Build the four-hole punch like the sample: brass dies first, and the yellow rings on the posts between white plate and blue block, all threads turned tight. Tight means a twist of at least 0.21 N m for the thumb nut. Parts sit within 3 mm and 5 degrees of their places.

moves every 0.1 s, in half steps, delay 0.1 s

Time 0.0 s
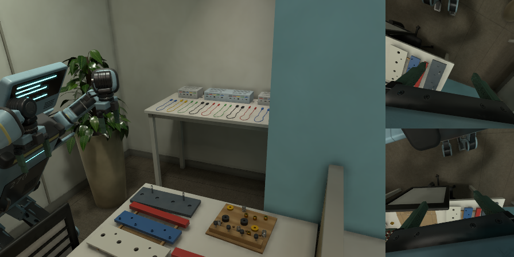C522 R356629490500600500525500597110e334598419 L408623554500600500526500597110e387593623

hold
R500494500e517514502 L500494500e512512497
R498480500e544532510 L498480500e528528489
R500464500e556534518 L498464500e531524483
R500454500500500498500e539508520 L500454502e515494484
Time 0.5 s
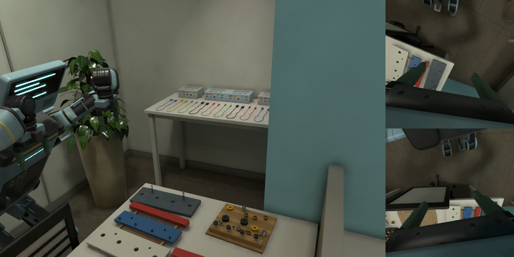C522 R356626490500600500525500597110e338601420 L408620554500600500526500597110e390596622

R500448500e511474514 L500448500e498464492
R498452500e497460505 L498452500e493456496
R500460500e492460502 L500460500e494458499
R502470500500500502500e494464499 L502470500e498468499
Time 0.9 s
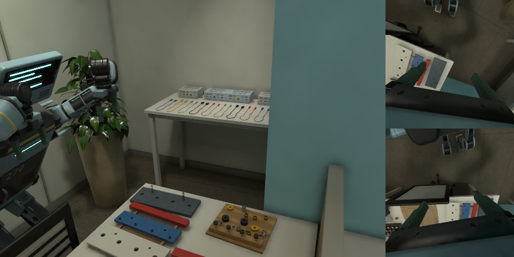C522 R356614490501600500525500597110e342598423 L408608554501600500526500597110e391590620

R504482499e495474497 L502484500e500478500
hold
L502502500
hold
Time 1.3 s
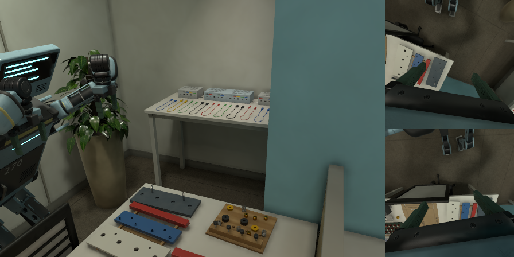C522 R356611490500600500525500597110e341592423 L408605554500600500526500597110e391585620

hold
hold
R502500500
R509500496502502501500
R524500490504504501500e494504493
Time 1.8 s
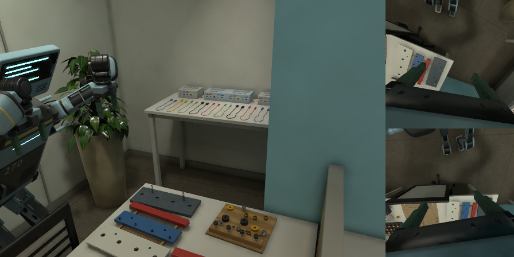C522 R356611489500600500525500597110e341593423 L408605554500600500526500597110e391586620

R545500481508506500500e489506486
R563502469511508502500e485510481
R577508453513510501500e482518475
R589514434514514499500e477522471
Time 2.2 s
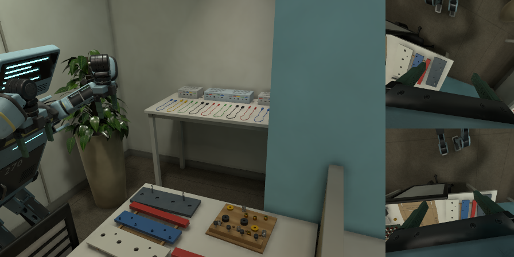C522 R366611485499600506529495595110e339594420 L408605554501600500526500597110e391586620

R598522411512516497500e474524469
R599532387509518494500e470522468
R593546361505520495500e466524467
R578556340501522496500e464526467
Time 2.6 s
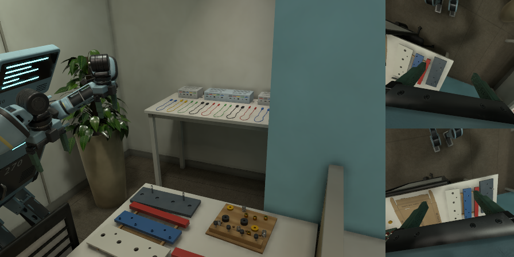C522 R384615470501599514538487591110e334599414 L408605554501600500526500597110e391586620

R559564324495522497500e464528469
R537570317491520498500e465528471
R513572318490520500500e463524474
R492572325488518503500e462520476
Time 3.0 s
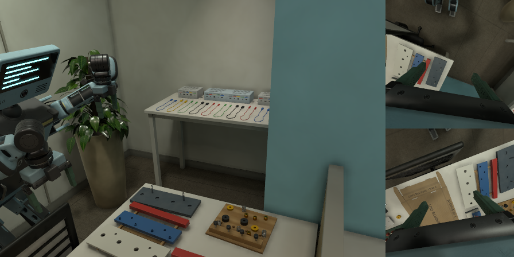C522 R399630429505599513554487583110e326605407 L408605554501600500526500597110e391586620

R475564341486514503500
R467554366487512505500
R465542395489510507500
R471528427491506504500
